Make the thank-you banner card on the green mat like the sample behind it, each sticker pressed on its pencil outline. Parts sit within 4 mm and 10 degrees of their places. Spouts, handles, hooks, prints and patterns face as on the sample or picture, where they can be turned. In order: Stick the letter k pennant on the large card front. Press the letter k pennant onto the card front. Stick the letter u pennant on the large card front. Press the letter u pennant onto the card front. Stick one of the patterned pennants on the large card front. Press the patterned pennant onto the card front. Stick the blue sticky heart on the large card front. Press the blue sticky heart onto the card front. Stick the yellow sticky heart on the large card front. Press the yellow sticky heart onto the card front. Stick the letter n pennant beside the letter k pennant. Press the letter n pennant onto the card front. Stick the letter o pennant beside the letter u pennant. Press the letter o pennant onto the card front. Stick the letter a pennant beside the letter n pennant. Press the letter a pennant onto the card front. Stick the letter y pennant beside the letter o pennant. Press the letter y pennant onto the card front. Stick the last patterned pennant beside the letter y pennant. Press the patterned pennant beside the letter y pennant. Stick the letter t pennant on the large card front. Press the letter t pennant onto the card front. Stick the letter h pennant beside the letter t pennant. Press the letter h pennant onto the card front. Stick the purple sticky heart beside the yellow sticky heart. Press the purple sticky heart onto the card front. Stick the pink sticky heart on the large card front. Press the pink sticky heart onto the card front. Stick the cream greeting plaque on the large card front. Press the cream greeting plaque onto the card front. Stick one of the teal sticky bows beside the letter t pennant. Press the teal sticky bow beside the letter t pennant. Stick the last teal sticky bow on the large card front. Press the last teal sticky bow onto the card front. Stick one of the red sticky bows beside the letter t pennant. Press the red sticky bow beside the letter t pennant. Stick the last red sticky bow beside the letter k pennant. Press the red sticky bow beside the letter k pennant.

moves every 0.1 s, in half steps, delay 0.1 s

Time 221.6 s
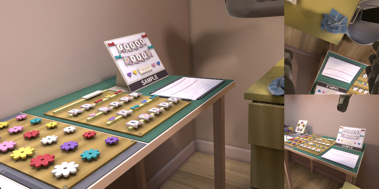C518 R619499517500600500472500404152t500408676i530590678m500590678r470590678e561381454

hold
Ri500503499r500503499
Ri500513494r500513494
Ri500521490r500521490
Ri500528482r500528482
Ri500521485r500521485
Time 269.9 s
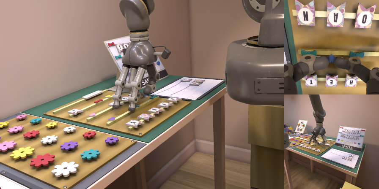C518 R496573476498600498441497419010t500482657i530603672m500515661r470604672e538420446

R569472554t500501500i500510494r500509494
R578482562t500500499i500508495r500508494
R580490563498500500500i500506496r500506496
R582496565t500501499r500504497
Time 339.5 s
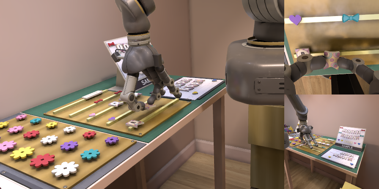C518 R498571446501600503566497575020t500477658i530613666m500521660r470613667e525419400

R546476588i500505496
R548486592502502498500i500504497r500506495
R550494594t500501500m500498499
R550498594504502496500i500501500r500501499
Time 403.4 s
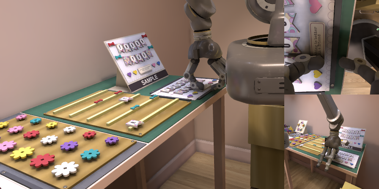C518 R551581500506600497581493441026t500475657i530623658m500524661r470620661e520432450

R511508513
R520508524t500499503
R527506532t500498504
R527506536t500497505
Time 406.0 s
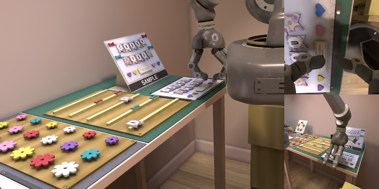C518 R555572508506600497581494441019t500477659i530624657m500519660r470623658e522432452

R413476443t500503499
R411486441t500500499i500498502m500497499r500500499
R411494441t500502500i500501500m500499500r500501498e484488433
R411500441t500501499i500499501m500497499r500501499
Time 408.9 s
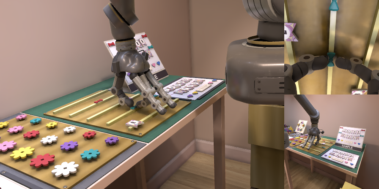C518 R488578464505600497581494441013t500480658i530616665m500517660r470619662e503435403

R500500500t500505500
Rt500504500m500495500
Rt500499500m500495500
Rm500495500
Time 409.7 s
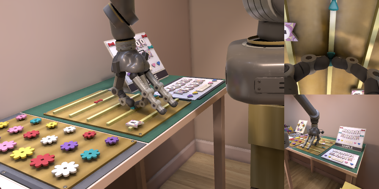C518 R488578464505600497581494441003t500484658i530620662m500510660r470619662e503435403

hold
Ri500501499m500497499r500496503
R500498500r500498502
R500494500
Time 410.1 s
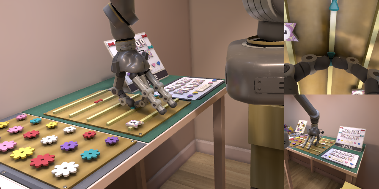C518 R488578464505600497581494441003t500485658i530617663m500510660r470618663e503435403

R500488500i500498501r500498501
R502484502i500497502r500499501
R509474509i500496503r500498501
R518464521i500496503r500497502
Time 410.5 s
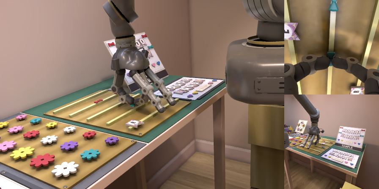C518 R488576464505600497581494441003t500485658i530615665m500510660r470615665e504433402

R538466543r500499500
R556474567i500498501r500497502
R565486581e512490565
R569496582
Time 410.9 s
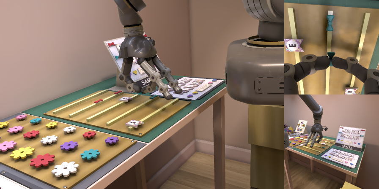C518 R496569473505600497581495441003t500485658i530611668m500510660r470613666e508429408

R569504580
R567514579
R556530567
R543540553
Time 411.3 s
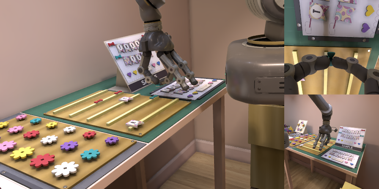C518 R511569491505600496581494441003t500485658i530611668m500510660r470611667e509430424

R525538530
R511528511
R502514502
hold
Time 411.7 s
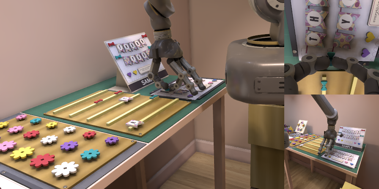C518 R518577499505600496581494441003t500485658i530611668m500510660r470611668e506436435

hold
hold
R500506498
R500512498
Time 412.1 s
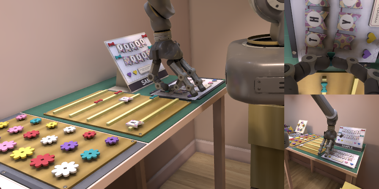C518 R518578499505600497581494441003t500485658i530611668m500510660r470611668e506436435

R500514500
R500512500
R500508500
R500506500
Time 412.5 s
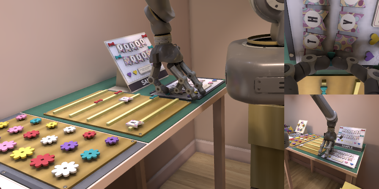C518 R518581499505600497581494441003t500485658i530611668m500510660r470611668e505438436

hold
Rm500498499r500499500
Rt500501500m500499500r500499500
Rt500499500m500501500r500501500
Rt500497500m500502500r500501500
Rt500496500m500504500
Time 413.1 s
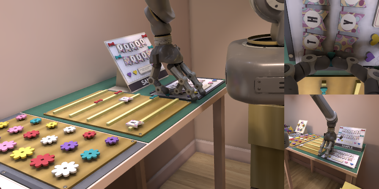C518 R518581499505600497581494441003t500485658i530611667m500511660r470612667e505438436

Rt500498500
hold
hold
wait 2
R500490500
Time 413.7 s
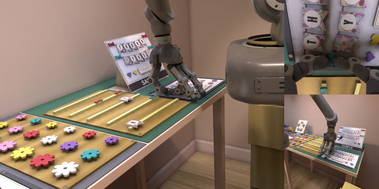C518 R518581499505600497581494441009t500482658i530611667m500514660r470611668e505438437

R502482498500500502500
R509484493i500504497m500501500r500505496
R515490491500500498500i500509494r500509493
R515500491i500511492r500511492
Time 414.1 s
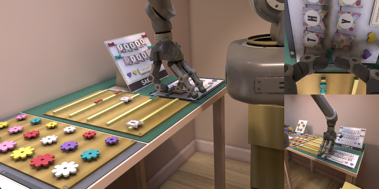C518 R519579498504600497581495441009t500482658i530611667m500514660r470611668e507436435

R513508491i500509493r500509493
R507512493r500506495
R502512498i500503497
R500512500i500504497r500501499
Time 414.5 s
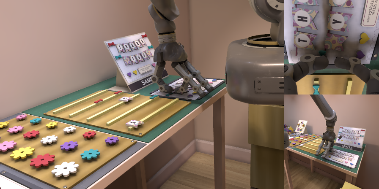C518 R521580496505600497581494441010t500482658i530622660m500515660r470623658e507436435

R500512500r500502498
R502510500i500503497
Ri500501499
Rt500498504
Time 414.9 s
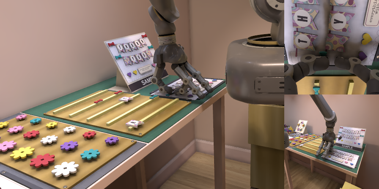C518 R521581496505600497581495441008t500484655i530624657m500515660r470623659e507436436

hold
hold
R502498498t500497505
R502484498t500494505m500502500
R496464496r500503497
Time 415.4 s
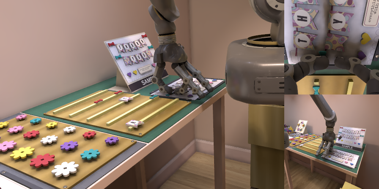C518 R521580496505600497581494441010t500482658i530624657m500515660r470623659e507436436

R485448491t500497500
R460452473t500500498
R436466457
R430488454t500501498
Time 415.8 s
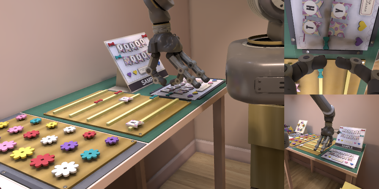C518 R515570492505600497581494441015t500479659i530624657m500517661r470622659e509431427

R438508461
R460520475
R483520487
R496512496
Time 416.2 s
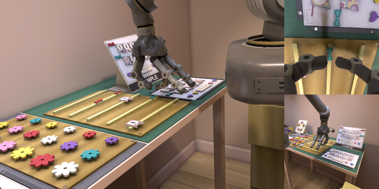C518 R504572485506600497581494441014t500480658i530624657m500517661r470622659e506432418

hold
hold
hold
R500508500
R500518500
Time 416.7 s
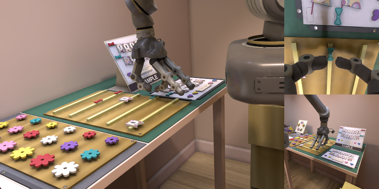C518 R504573485505600497581494441014t500480658i530624657m500517661r470622659e505433418

R500520500
R500518500
R500512500
R500508500
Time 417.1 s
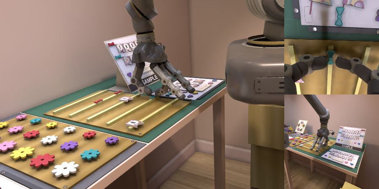C518 R504577485505600497581494441014t500480658i530624657m500517661r470622659e503435420

hold
hold
Rt500504500m500495499r500502498
Rt500505500
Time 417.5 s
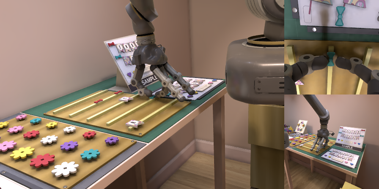C518 R504578485505600497581494441014t500480658i530624657m500517661r470622659e503436421

Rm500495500
Rt500504500m500495500r500503497
Rt500504500m500495500
Rt500499500m500495500
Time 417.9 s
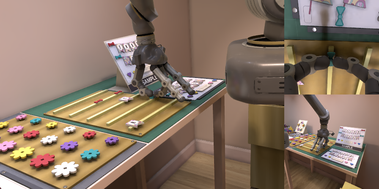C518 R504578485505600497581494441003t500485658i530624657m500511660r470621660e503436421

Rt500500499i500498501m500498499r500503498
Ri500494505m500498498r500500499
Rt500503499i500493506m500497498r500498502
Rt500503499i500494505r500494505
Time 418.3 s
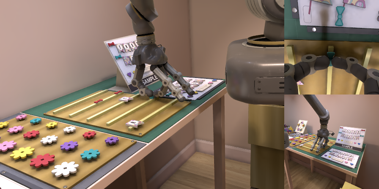C518 R504578485505600497581494441003t500484658i530621660m500510660r470621660e503436421

Ri500493505r500492506
Ri500494505r500496503
R500498500i500495504
R500494500i500496503
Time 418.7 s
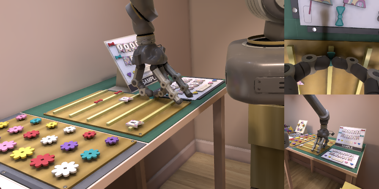C518 R504578485505600497581494441002t500485658i530614666m500510661r470611668e503436421

R500488500i500499500
R502484502e516486501
R507476509i500499500e520484504
R518468521e519484506
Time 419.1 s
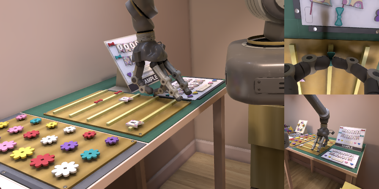C518 R504575485505600497581494441002t500485658i530612667m500510661r470612667e504434420

R532470541e516488523
R548476562e514496543
R557484573e513504555
R561490575e511508561
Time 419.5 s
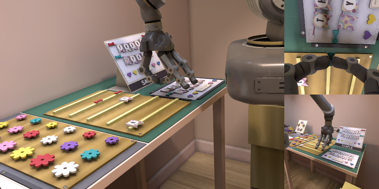C518 R511569494505600497581494441002t500485658i530610668m500510661r470612667e508431425

R563494577e512512565
R563498577e512516565
R561500577e514520565
R561500577e516522567
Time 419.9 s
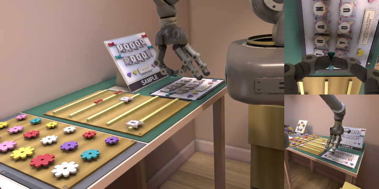C518 R526568513505600496581494441002t500485658i530610668m500510661r470612667e511434440

R563502577e518524567
R563506577e518526569
R559512575e520532571
R557518573e522536568
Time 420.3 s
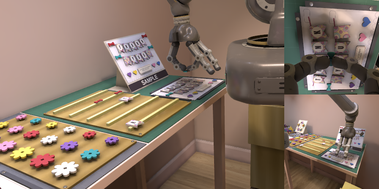C518 R540569530505600496581493441002t500485658i530610668m500510661r470612667e515439455

R550528562
R538536545
R520532524
R507524509
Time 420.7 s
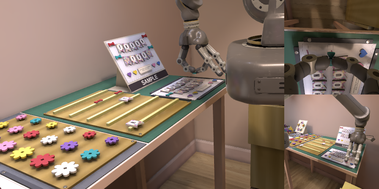C518 R550576542505600496581493441002t500485658i530610668m500510661r470612667e519448469

R500512502
hold
hold
hold
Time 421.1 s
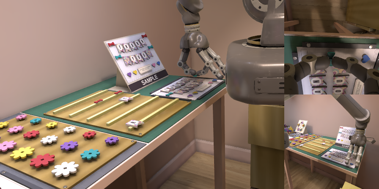C518 R550578543505600497581494441002t500485658i530610668m500510661r470612667e519450471

hold
R502506500
R502512500
R502514500
R500512500
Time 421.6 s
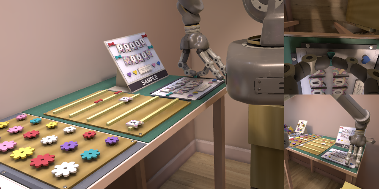C518 R550579543505600497581494441002t500485658i530610668m500510661r470612667e519450471

R498508498
R498506498500500502500
hold
Rt500502499r500503497
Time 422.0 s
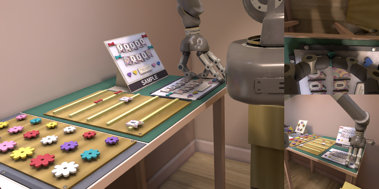C518 R550581543505600497581494441002t500485658i530610668m500510660r470612667e519451472

Rt500501500m500499500r500501499
Rt500499500m500501500r500501500
Rt500498500m500502500
Rt500496500m500504500r500501499
Rt500497500m500504500r500499501
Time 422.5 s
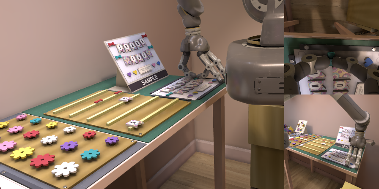C518 R550581543505600497581494441003t500484658i530610668m500511660r470612667e519451472

Rr500497502
Rr500498502
hold
Rr500499501
hold
Rr500498501
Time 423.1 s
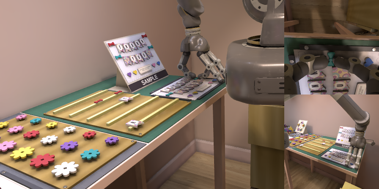C518 R550581543505600497581494441010t500481658i530610668m500515661r470612667e519451472

Rr500499500
Rr500499501
R500492500r500501500
R502482500500500502500
